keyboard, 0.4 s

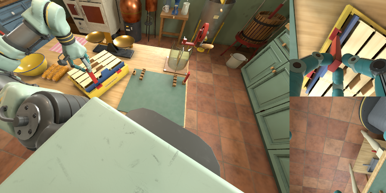R 531 264 -87, 0 100 0, -85 0 53, 142, tips 0 -82 147, 71 41 147, -71 41 147. L -316 375 398, -1 100 0, -92 -1 -39, 16, tips 0 16 146, 15 -9 146, -13 -7 146. Base. Head 32 59. Camera 1402, 0 86 51, 100 0 0

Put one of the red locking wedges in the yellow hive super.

L> a5 f17 w2 x4
